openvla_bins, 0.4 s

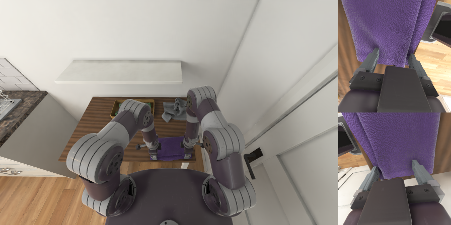R 115 254 843, -2 56 83, 0 -83 56, 94. L -92 264 833, 2 57 82, -1 82 -57, 82. Base. Head 0 52. Camera 843, 0 -61 -79

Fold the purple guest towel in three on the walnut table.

128 129 129 128 128 128 255 128 129 129 128 128 128 224 128 128 128 128 128
